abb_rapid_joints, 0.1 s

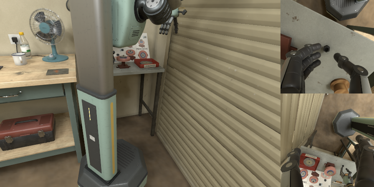R joints -29 142 56 131 -65 40 8, 384 -175 1216, -1 0 -100, -99 16 1, 126, tips 0 -75 145, 23 74 147, 0 74 147, -23 74 147. L joints 93 72 -124 135 -67 -21 132, 307 324 904, 0 1 -100, -96 27 1, 30, tips 0 25 145, 23 -23 146, 0 -23 146, -23 -23 147. Torso joints 823. Base. Camera -644 -625 1326, 75 47 -46, 56 -83 6
T_ROB_R: MoveAbsJ [-29.4,142.5,56.3,131.5,-64.7,39.7,8.1], vmax, fine, tool0;
T_ROB_R: g_MoveTo 126.1;
T_ROB_R: Set_thumb [0.0,-75.3,145.1];
T_ROB_R: Set_index [23.0,73.6,146.7];
T_ROB_R: Set_middle [0.0,73.6,146.7];
T_ROB_R: Set_ring [-23.0,73.7,146.7];
T_ROB_L: MoveAbsJ [93.1,72.5,-123.9,134.9,-66.8,-20.7,132.3], vmax, fine, tool0;
T_ROB_L: g_MoveTo 30.1;
T_ROB_L: Set_thumb [0.0,24.8,144.9];
T_ROB_L: Set_index [23.0,-22.5,146.3];
T_ROB_L: Set_middle [0.0,-23.0,146.2];
T_ROB_L: Set_ring [-23.0,-22.6,146.6];
Set_torso [822.8];
Set_base [0.0,0.0,0.0];

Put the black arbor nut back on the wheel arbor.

T_ROB_R: Set_ring [-23.0,73.6,146.8];
T_ROB_L: MoveAbsJ [92.3,72.0,-124.0,134.3,-66.0,-21.1,130.9], vmax, fine, tool0;
T_ROB_L: g_MoveTo 29.8;
T_ROB_L: Set_thumb [0.0,24.9,144.5];
T_ROB_L: Set_index [23.0,-23.4,146.1];
T_ROB_L: Set_middle [0.0,-22.6,146.1];
T_ROB_L: Set_ring [-23.0,-23.0,146.2];
Set_base [0.2,0.0,0.0];
